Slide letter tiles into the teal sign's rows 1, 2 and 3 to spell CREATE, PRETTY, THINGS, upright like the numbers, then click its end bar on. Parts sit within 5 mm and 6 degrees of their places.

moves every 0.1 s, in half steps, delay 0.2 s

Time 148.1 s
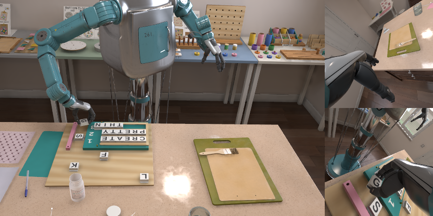C533 R416726563499600500595501532033t516523624i521570626m504572625e371640604 L574670621500600500433500574096t515512623i521394624m504394625e576666695

R511500503499584498500
R511500503498584499500
R511500503498586501500
R512500505500586500500e539528591
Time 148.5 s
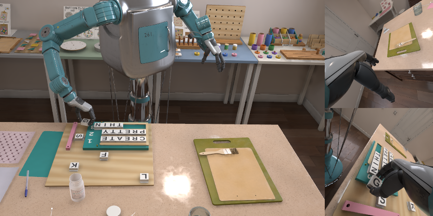C533 R418726564500600500593500463033t516523625i521570626m504572625e372641625 L574671621500600500432500574096t515512623i521394624m504394625e576666695

R513498503499584498500e578562612
R513498501499584498500e618584617
R511500503500584500500e638580600
R509504504501578502500e624558570
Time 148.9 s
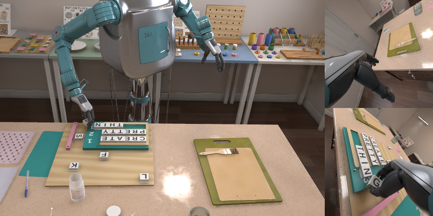C533 R420726564500600500561500421033t516523625i521570626m504572625e380647641 L574671621500600500432500574096t515512623i521394624m504394625e576666695

R507506502501568502500e596538543
R504508501500546500500e560524521
R502508501500524500500e531514508
R502508501e509504502
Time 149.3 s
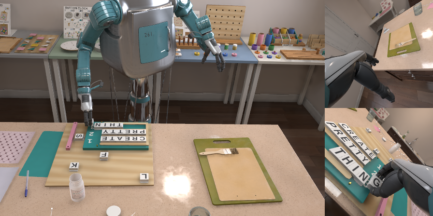C533 R422726565500600500509500400033t516523625i521570626m504572625e407661658 L575671621500600500432500574096t515512623i521394624m504394625e576666695

R500506500501502502500e495498497
Re491498496
hold
hold
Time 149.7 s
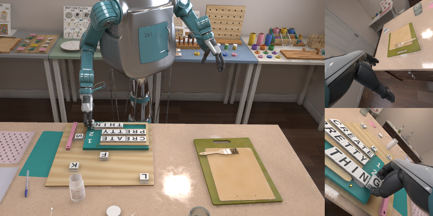C533 R422728565500600500505500400033t516523625i521570626m504572625e408661657 L575671621500600500433500574096t515512623i521394624m504394625e576666695

hold
R498506501
R496514501e490496494
R496522501500502500500e486498493
R498524501e488500493
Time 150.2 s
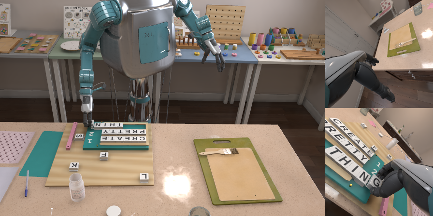C533 R422729565500600500505500400033t516523625i521570626m504572625e407661657 L575670621500600500433500574096t515512623i521394624m504394625e576666695

R504518499e494502493
R511508501e497500495
R523502502e501502498
R536502503e503506497
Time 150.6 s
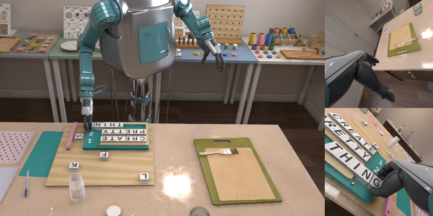C533 R422732565500600500504500400033t516523625i521570625m504572625e405661656 L575670621500600500433500574096t515512623i521394624m504394625e576666695

R542502501t501508498i500495499e505508495
R540502502e504506493
R531502500e500504494
R519502501t501510498i500494499m500496499e497502495
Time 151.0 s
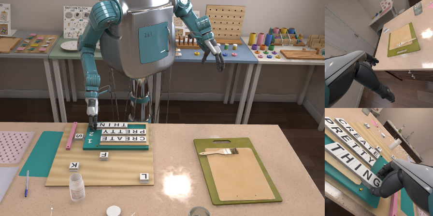C533 R430733565499600500504500400033t516523624i521570625m504572625e406662655 L575670621500600500433500574096t515512623i521394624m504394625e576666695

R509502502t501512498i500493499
R504502501
Rm500495498
hold
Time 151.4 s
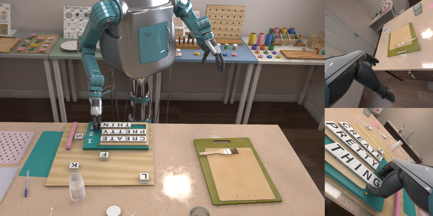C533 R433732565499600500504500400032t516523624i521570625m504572625e406663654 L574671621500600500433500574096t515512623i521394624m504394625e576666695

Rt501510498i500494498m500496498
Rt501505499i500497499m500498499
R504502501t500501500i500500501m500500501e493500496
R506502500t500499500i500501500m500501500e488498493
R506502500t500498500i500502500m500502500e488498493
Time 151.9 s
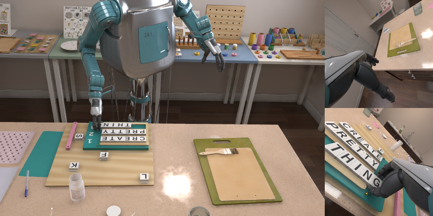C533 R433733565500600500504500400033t516523624i521570625m504572625e406663654 L575671621500600500432500574096t515512623i521394624m504394625e576666695

R504498499t500498500i500502500m500503500e488496493
R502488499t500497500i500503500m500504500e484494494
R495476497t500495500i500506500m500504500e478490494
R487466491t500496500i500504500m500502500
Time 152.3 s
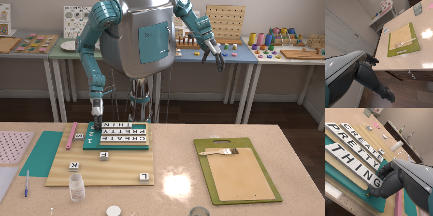C533 R434732565500600500504500400037t515521624i521572626m504574625e403662653 L574670621500600500433500574096t515512623i521394624m504394625e576666695

R468468473t500498500
R441484450499498498500
R420504434
R412514426500498500500
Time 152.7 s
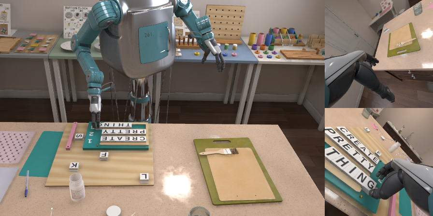C533 R431726563500600500504500400045t515517625i521577626m504577625e398660650 L575671621500600500432500574096t515512623i521394624m504394625e576666695

R428520439
R455520462
R479518483
R495512495
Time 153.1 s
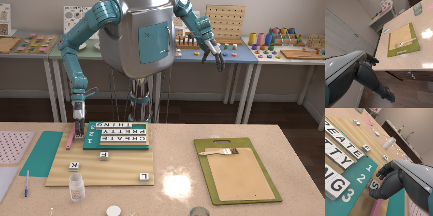C533 R415729549500600500506500400045t515517625i521577626m504577625e385656636 L574670621500600500433500574096t515512623i521394624m504394625e576666695

R500506500
hold
hold
R504514501t500501500i500499500
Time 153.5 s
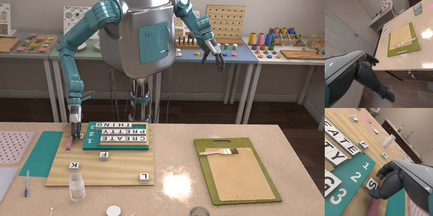C533 R412731547500600500506500400045t515517625i521577626m504577625e385657634 L575671621500600500433500574096t515512623i521394624m504394625e576666695

R507526502t500505500i500496500m500499500
R505528503t500502500i500498500m500498500
R502522501
R500512500
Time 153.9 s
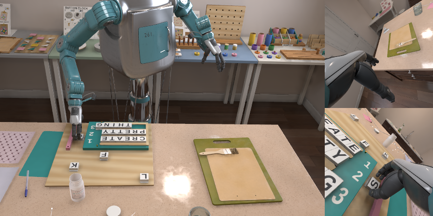C533 R413734547500600500506500400043t515518625i521575626m504577625e386658634 L575671621500600500433500574096t515512623i521394624m504394625e576666695

hold
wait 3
Rt500505500i500495500m500495500
R498500499
R496500499t500501500i500499500m500499500
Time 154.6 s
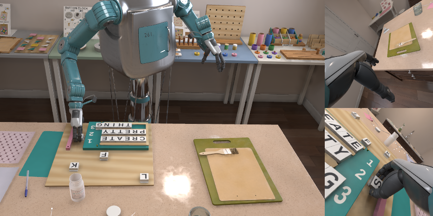C533 R413737547500600500506500400040t515519625i521574626m504575625e387660633 L575671621500600500433500574096t515512623i521394624m504394625e576666695

R498496501t500507499i500495499m500498500
R500484500t501514497i500490498m500496499
R500470500t501518495i499488497m500494498
R501456502500506500500t501515496i499490497m500495498
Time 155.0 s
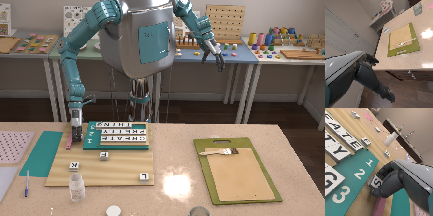C533 R412737547500600500506500400034t515522625i521571626m504572625e387659633 L575671621500600500433500574096t515512623i521394624m504394625e576666695

R502452508500514500500t501513497i499490498
R506462515500534500500t501511498i500491498m500496499e537520538
R510480522500556500500e558536538
R514492527500574500500t501511498i500492499e565542528
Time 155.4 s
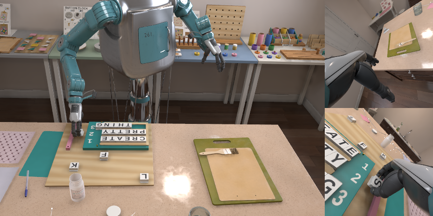C533 R413729548500600500501500400031t515524624i521570625m504570625e386658636 L574671621500600500433500574096t515512623i521394624m504394625e576666695

R515498531500584500500t501510498i500493499m501497500e561540511
R515500533500590500500t501509499i500494499e552538492
R517500533501592502500t500507499i500495499m500498500e541536475
R515500533501592502500t500506499i500496499e532536458
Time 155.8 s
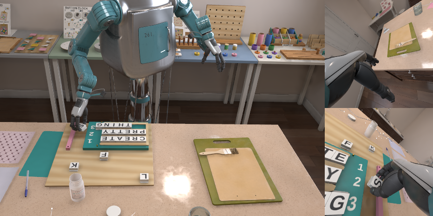C533 R415726554501600500446500416031t515524624i521570626m504570625e401667642 L575671621500600500432500574096t515512623i521394624m504394625e576666695

R515500531500588500500t500505499i500497499m500499499e526532450
R514502529502580499500t500504499e534532458
R511504526502568501500t501503499i499498499e550530472
R509508518502546501500i499497500e546522486
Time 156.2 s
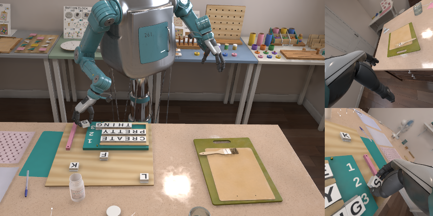C533 R418726561501600499406500465032t515523625i522570626m504571625e408674634 L575671621500600500432500574096t515512623i521394624m504394625e576666695

R505512509502524501500t501508499i500495500m500498500
R501510504502510499500t501512498i500493499m500497500
R500506500t501512498i500492498m500496499
R499502498500500500500t500509498i500493498m500497499
